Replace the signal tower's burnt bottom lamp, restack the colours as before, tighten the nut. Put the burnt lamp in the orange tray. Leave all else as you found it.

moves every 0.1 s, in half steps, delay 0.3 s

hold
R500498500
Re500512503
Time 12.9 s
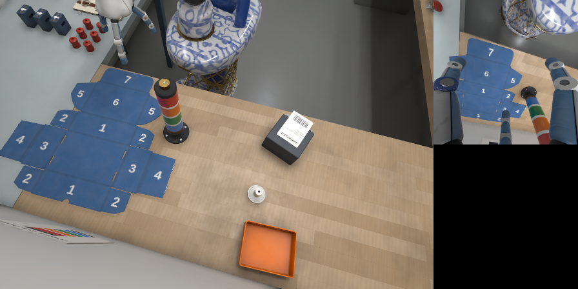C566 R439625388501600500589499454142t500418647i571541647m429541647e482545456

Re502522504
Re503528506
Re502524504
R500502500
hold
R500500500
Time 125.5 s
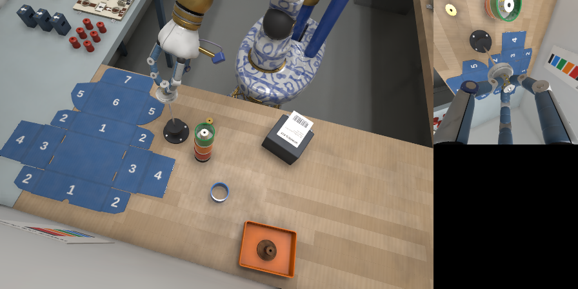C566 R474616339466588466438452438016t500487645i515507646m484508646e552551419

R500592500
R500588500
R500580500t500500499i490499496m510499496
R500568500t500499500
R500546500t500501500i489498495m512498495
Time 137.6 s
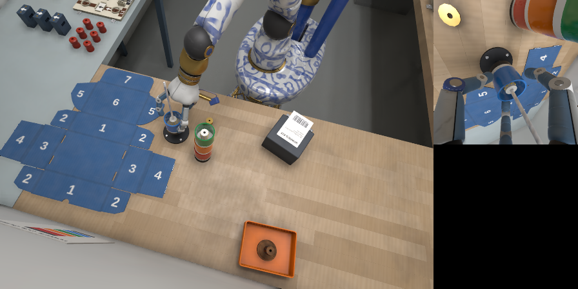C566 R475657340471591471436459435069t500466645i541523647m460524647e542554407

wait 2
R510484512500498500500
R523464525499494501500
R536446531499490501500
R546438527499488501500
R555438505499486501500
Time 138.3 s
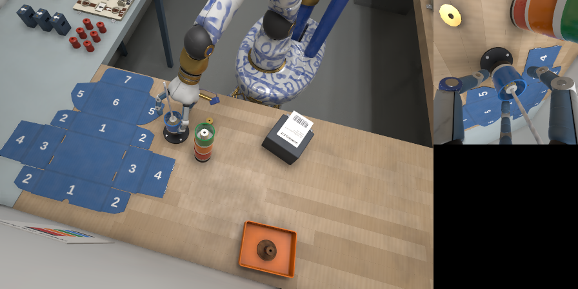C566 R475655341471591470437459435079t500459646i544525647m456525647e543554408

R563442480499486501500
R566448453499486501500
R567454437496486502500
R557470436496486502500
R543488442497486500500
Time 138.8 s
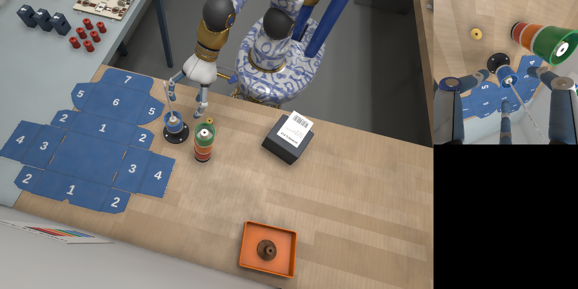C566 R488640344473590466445456429079t500459646i544525647m456525647e555550422

R524510454497488500500
R507522469497492500500
R500520486
hold
R501500501
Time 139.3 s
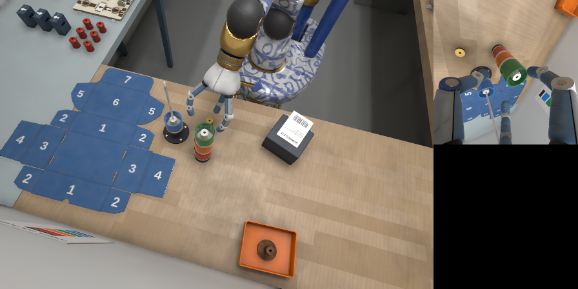C566 R502634329476589460454454424079t500459646i544525647m456525647e556550420

hold
R499502499t500502500i498499500m502499500
R497512494t500505500i496498500m504498500
R494522489
R492532485t500505500i496498500m504498500
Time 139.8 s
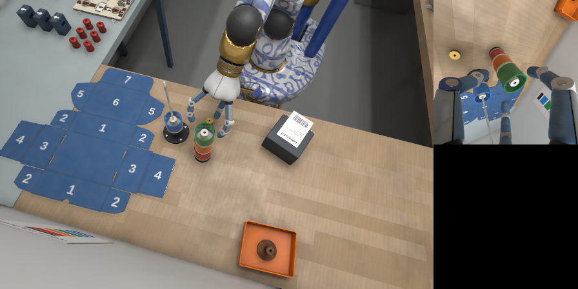C566 R502637327477588459455453424079t500459646i544525647m456525647e555550418

R490536482t500505500i495498500m504497500
R491532483t500505500i495498500m504497500
R494524489t500505500i495497500m505497500
R497514494t500505501i495497500m505498500
Rt500504500i495497499m505498499
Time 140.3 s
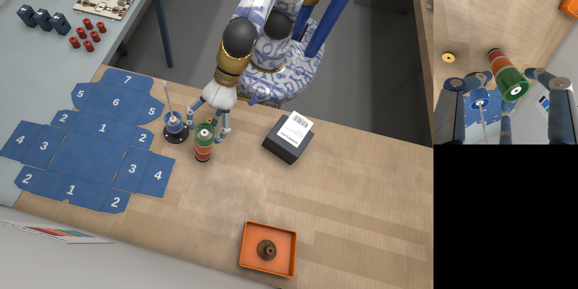C566 R500643324477588460455453424067t500466646i539522647m461522647e551551413

Rt500505500i495497500m505497500
Rt500502499i498499499m502498499
Rt500505498i493496498m507496498
Rt500509496i488493496m512493496
Rt500512496i485491496m515492496
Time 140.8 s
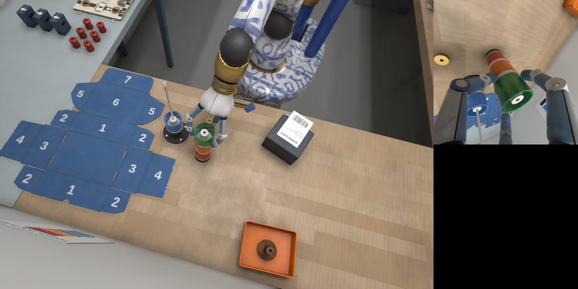C566 R499647322477588459455453424054t500472647i533519647m466520647e550552410

hold
hold
hold
Ri486493495
Rt500510496
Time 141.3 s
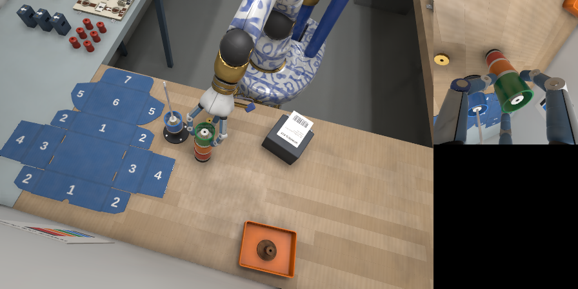C566 R499647322477588459455453424051t500474646i532518646m467518646e550552411

hold
Ri486493496m515493496
hold
R500494500
R500486500
R499468501
R495442506500502500500
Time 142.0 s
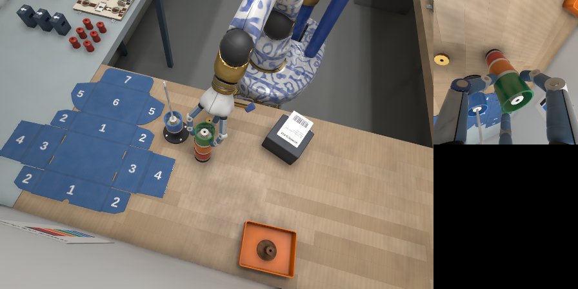C566 R499647322477588459455453424051t500474646i532518646m467519646e550552411

R488420510501506501500
R475406518503512500500
R467400521501514499500
R461398524501514499500i485493496
R461398527501516499500
